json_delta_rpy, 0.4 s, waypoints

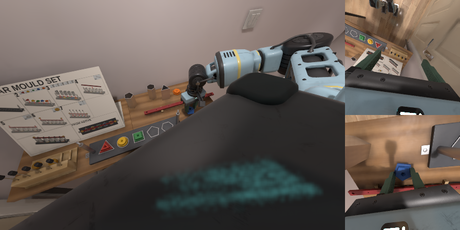R 377 -351 44, 0 0 -100, 12 99 0, 41. L 298 314 458, 0 0 -100, 0 100 0, 110. Base. Head -36 55. Camera 113 -42 548, 46 -33 -82, -58 -81 0

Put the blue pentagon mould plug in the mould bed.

{"right": {"position": {"x": 1.5, "y": 29.7, "z": 89.8}, "rotation": {"roll": 0.0, "pitch": 0.5, "yaw": 1.4}, "grip": 0.28}, "left": {"position": {"x": -0.6, "y": 0.3, "z": -0.1}}, "base": {"forward": 0.0, "left": 0.1, "turn_left": 0.0}, "head": {"pan": 0.1, "tilt": 0.0}}
